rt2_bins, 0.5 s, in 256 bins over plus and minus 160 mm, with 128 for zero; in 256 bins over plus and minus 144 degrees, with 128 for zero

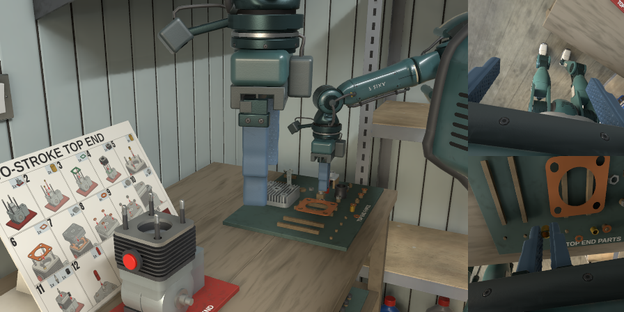R 279 -492 103, -1 0 -100, -20 -98 0, 11. L 357 178 359, 0 0 -100, 0 -100 0, 110. Base. Camera 307 642 516, 16 -94 -29, -99 -17 0

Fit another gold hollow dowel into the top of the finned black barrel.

0 196 197 167 128 128 126 237 128 128 128 128 128 128 0 128 128 128
